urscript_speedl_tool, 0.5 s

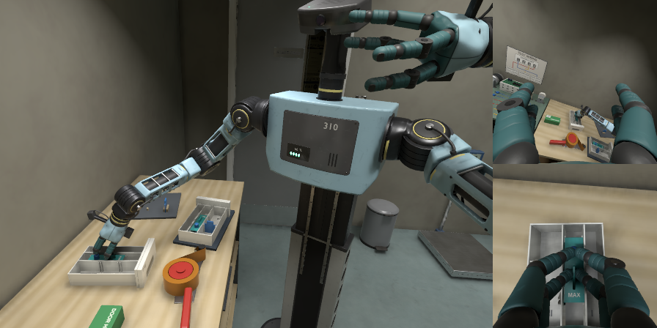R -438 615 723, -48 87 -3, -4 1 100, 0, tips 19 -6 131, 19 7 131, -19 7 131, -19 -10 131. L 158 -12 397, -99 7 8, 5 -38 92, 112, tips 19 66 131, 19 -66 131, -19 -66 131, -19 66 131. Base. Camera 679, 1 37 93, 100 -4 0

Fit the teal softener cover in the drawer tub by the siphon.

speedl(in_tool([0.017, -0.001, -0.031, 0.00, 0.00, 0.00]), a=5) # right
rq_move(233) # right
set_thumb([0.000, -0.012, 0.002]) # right
set_index([0.000, 0.014, 0.004]) # right
set_middle([0.000, 0.019, 0.003]) # right
set_ring([0.000, -0.015, 0.003]) # right
speedl(in_tool([0.000, 0.000, 0.000, 0.00, 0.00, 0.00]), a=5) # left
rq_move(0) # left
set_thumb([0.000, 0.000, 0.000]) # left
set_index([0.000, 0.000, 0.000]) # left
set_middle([0.000, 0.000, 0.000]) # left
set_ring([0.000, 0.000, 0.000]) # left
set_base([0.000, 0.000, 0.000])
